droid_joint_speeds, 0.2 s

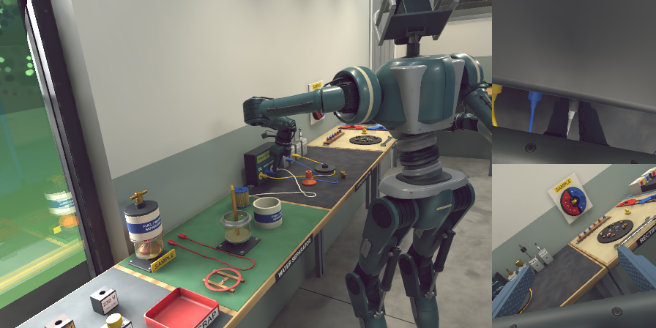R joints -50 -1 46 139 110 -46 126, 278 -342 188, 96 26 -7, 22 -91 -34, 110. L joints 81 58 -106 106 -122 69 -87, 472 314 47, 26 19 -95, 57 -82 0, 13. Torso joints 465. Base. Camera -924 919 567, 90 -30 -31, -34 -93 -10

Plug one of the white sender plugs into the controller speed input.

[0.00, 0.00, -0.01, -0.01, 0.00, 0.00, -0.01, 0.00, 0.03, -0.02, -0.03, -0.09, 0.04, -0.05, -0.06, 1.00, 0.003, 0.000, 0.000, 0.00]
